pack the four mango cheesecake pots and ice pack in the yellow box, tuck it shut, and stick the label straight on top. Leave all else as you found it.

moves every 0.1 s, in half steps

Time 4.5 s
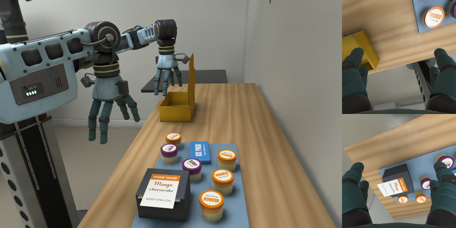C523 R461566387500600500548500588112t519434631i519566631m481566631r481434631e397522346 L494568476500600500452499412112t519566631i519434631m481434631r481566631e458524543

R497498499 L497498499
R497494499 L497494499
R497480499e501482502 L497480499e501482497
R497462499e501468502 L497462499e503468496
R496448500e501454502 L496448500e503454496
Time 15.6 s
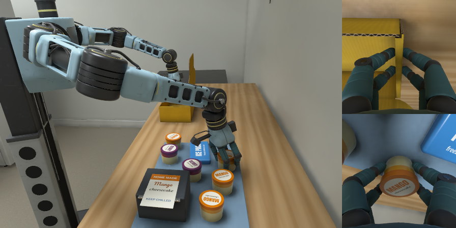C523 R538610408525597507472500596040t519472631i519529631m481529631r481472631e462528370 L504605568517599498517500599006t519511631i519488632m481488632r481511631e424524584

Lt500492496i500512495m500512495r500489495
R498494501 L496498497t500490496i500514494m500514494r500486494
R498476501 L493498486499496498500m500514494
R498452501 L485498472499492498500e504492500
R497426499e496472488 L478498453500486500500
R495408503e493468486 L473498440500482500500
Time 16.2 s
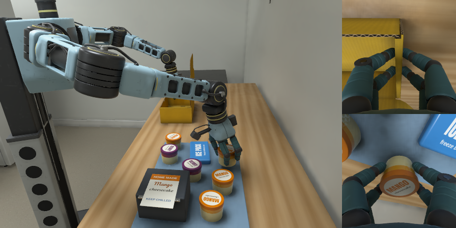C523 R538604409525597507472500596040t519472631i519529631m481529631r481472631e461526369 L502605564517598498512500599004t519510631i519489631m481489631r481510631e424523585

R484398522e494464488 L470498430500478500500
R471402549e496472493 L468498424500476500500
R454430580e506478503 L467498423500476500500
R440462605 L467500423500476500500
R432488621 L467500423497476499500
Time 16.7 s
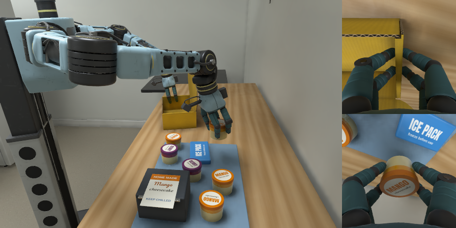C523 R531586420525596507473500596040t519472631i519529631m481529631r481472631e460520367 L496605547517598502494499600004t519510631i519489631m481489631r481510631e426521583

R430496626 L467500423497476499500
R433500627 L469498426497476499500
R437500627 L470498430500478500500
R445502630e549508574 L474498441500480500500
R453504632e551506586 L478500453500484500500
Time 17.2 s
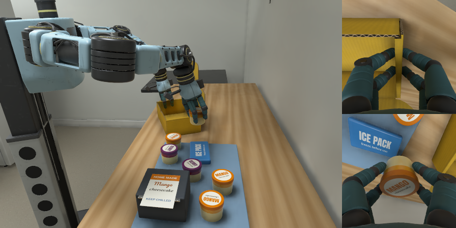C523 R518586449525597507473501596040t519472631i519529631m481529631r481472631e469521378 L489605531517598505477499597004t519510631i519489631m481489631r481510631e430522579

R460506636e550504596 L487498471
R462506636
R466508635 L496498497
R467512623
R476508584
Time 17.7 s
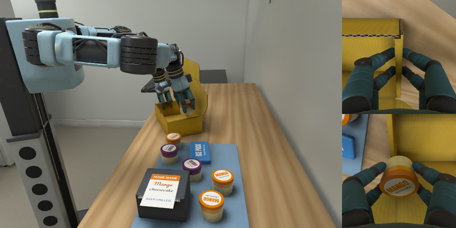C523 R510589479525597506473501596040t519472631i519529631m481529631r481472631e478524402 L488605527517598505473500596004t519510631i519489631m481489631r481510631e431523578

hold
R496500509
hold
hold
hold
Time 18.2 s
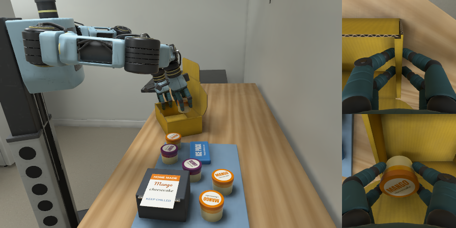C523 R509589484525597507472500596040t519472631i519529631m481529631r481472631e479525406 L488605527517598505473500596004t519510631i519489631m481489631r481510631e431523578

R497498499
R501504511 Lt500496498i500507497m500507497r500494497
R508518534 Lt500499500i500499500m500501500r500501500
R513536547 L497488499t500502500i500498500m500498500r500502500
R514554545 L498472501t500504500i500496500m500496500r500504500
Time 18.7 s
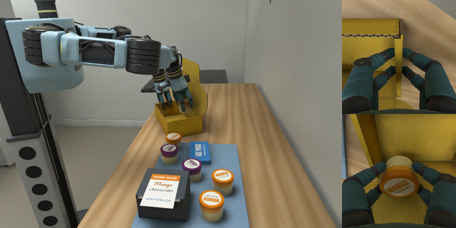C523 R510591487525597507472500596040t519472631i519529631m481529631r481472631e479526411 L488605527517598505473500596007t519511631i519488632m481488632r481512631e431523578

R508566529 L498456501t500511500i500490500m500490500r500510500
R502570512e493530526 L499442498t500512500i500489499m500489499r500511500
R497564504e493526517 L499430503499504498500t500508500i500492500r500508500
R499552498 L499416512498514496500i500497500m500496500
R496542497 L501414529495530494500m500499500
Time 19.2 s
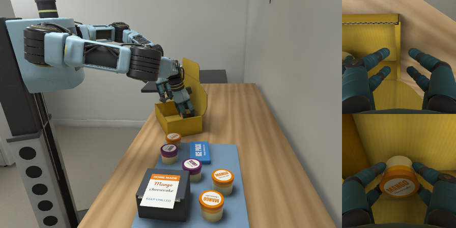C523 R511607493525597507473500596040t519472631i519529631m481529631r481472631e478533418 L488592528518598504476501597030t519523631i519477631m481477631r481522631e429517581

R497534499 L502422544491548491500
R497524499 L501442542493550490500
R497512499 L499468525
L500488509498514496500
Rt499508498i501486496m501485496r501513497
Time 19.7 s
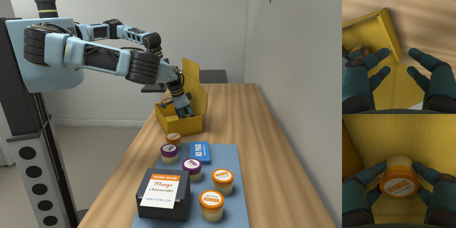C523 R511612493525597507472500596040t519472631i519529631m481529631r481472631e477535419 L488580535523597493503506600030t519523631i519477632m481477631r481523631e419514588

L498500496500500500500
hold
hold
L497498499
R499498498
R500498496
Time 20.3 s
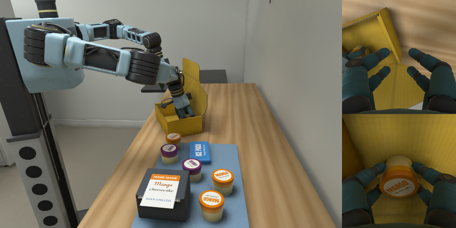C523 R511612493525597507472500596041t518472631i519528631m481529631r481472631e477535419 L488581535523597493503506600030t519523631i519477632m481477631r481523631e419514588

hold
hold
hold
Rt500507499i501490498m501489498r501510498 L499478521495526496500e479492511
R497494499t500502500i500497500m500496500r500503500 L501458542491550491500e454488524
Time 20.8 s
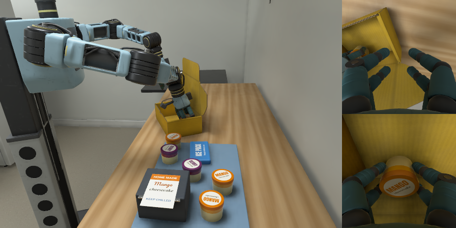C523 R511612492525597507472500596041t518472631i519529631m481529631r481472631e477535418 L488580536523597492507507600030t519523631i519477632m481477631r481523631e418513589

R497476499t500499500i500501500m500501500r500499500e503486496 L504442561488568486500
R497452499t500497500i500503500m500503500r500497500 L505440563487572484500
R499424498t500495500i500505500m500505500r500495500 L509442561487572484500
R498408492t500491500i500508500m500508500r500491500 L513448556487572484500
R506398468500498500500t500492500i500507500 L527456544489570479500
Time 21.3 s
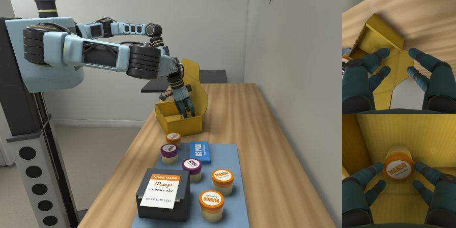C523 R511601492525596507472500596052t519466631i519534631m481534631r481466631e478530416 L490567549524592469558512581030t519523631i519477632m481477631r481523631e406512594

R509406435500496500500t500496500i500504500m500503500r500496500 L542468533489570474500
R516434400500492500500i500501500 L560482516488568468500
R520466373501492502500t500501500e483476389 L568492505490562467500
R521488358499490503500e472484384 L551498498493542474500
R521496354498490501500e461488385
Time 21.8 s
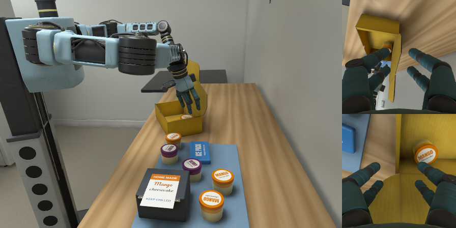C523 R515588471525596509467499595060t519462631i519538631m481538631r481462631e476523395 L503563553522584450590502543030t519523631i519477632m481477631r481523631e414515591

R520498352498490501500e452492390
R519498353500490500500e444492396
R520498355500492500500e440492405 L497498499500500500500
R522498356498492501500e440490418
R523498357498492501500e437490427 L499500498
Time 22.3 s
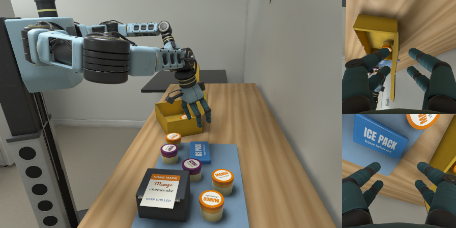C523 R520587439524596511460499592060t519462631i519538631m481538631r481462631e463521371 L503563553523583449591500541030t519523631i519477632m481477631r481523631e414516591

R521496358498490501500
R521496358498490501500
R520496357500490500500
R521496358500490500500
R521498358499490498500
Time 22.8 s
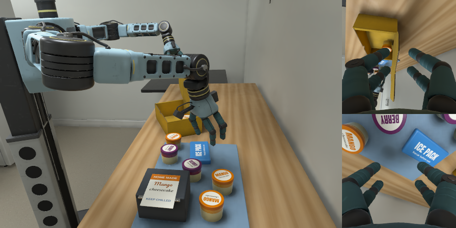C523 R525587407523597513453499588060t519462631i519538631m481538631r481462631e450519358 L503563553523583449591500541030t519523631i519477632m481477631r481523631e414516591

R521498358497492499500
R521496366497492499500
R511496409
R504498455
hold
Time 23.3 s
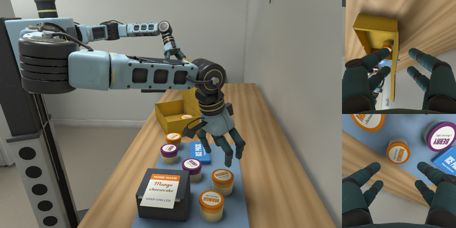C523 R529586383522597514449499586060t519462631i519538631m481538631r481462631e444519355 L503563553523583449591500541030t519523631i519477632m481477631r481523631e415516591

R498498501
hold
hold
hold
hold
R497498504
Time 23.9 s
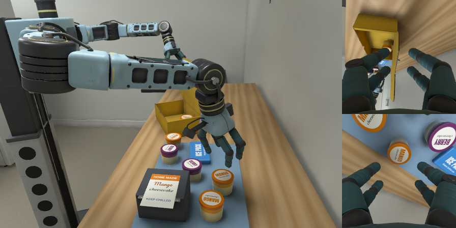C523 R529586382522597513449500586060t519462631i519538631m481538631r481462631e444519355 L503563553523583449591500541030t519523631i519477632m481477631r481523631e415516591

hold
hold
hold
hold
R498528501
R498558501
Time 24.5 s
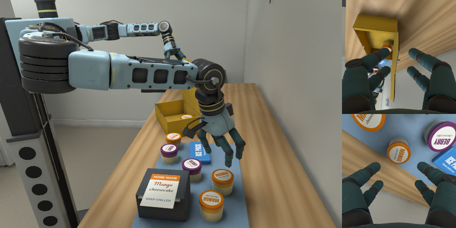C523 R529587383522597513449500586060t519462631i519538631m481538631r481462631e444519355 L503563553523583449591500541030t519523631i519477632m481477631r481523631e415516591

R498580501
R499580498
R497572499e521514514
R497558499e518510513
R496548500
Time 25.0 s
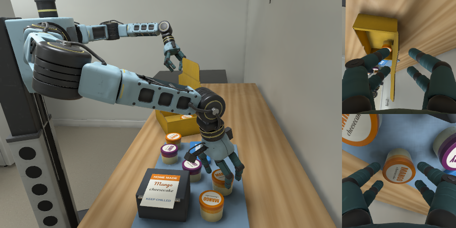C523 R529604383522597514448500586060t519462631i519538631m481538631r481462631e448522358 L503563553523583449591500541030t519523631i519477632m481477631r481523631e415516591

R497540499
R498526501
R498512501
hold
hold
